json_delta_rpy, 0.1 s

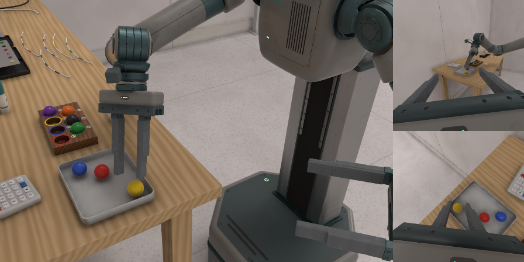R 648 123 71, 27 38 -88, 60 -79 -16, 43. L 470 442 171, 62 -78 -7, -78 -62 8, 128. Camera 868 733 608, -44 -70 -57, -85 53 1

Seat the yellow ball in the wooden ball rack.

{"right": {"position": {"x": -1.2, "y": 1.2, "z": -9.7}}}
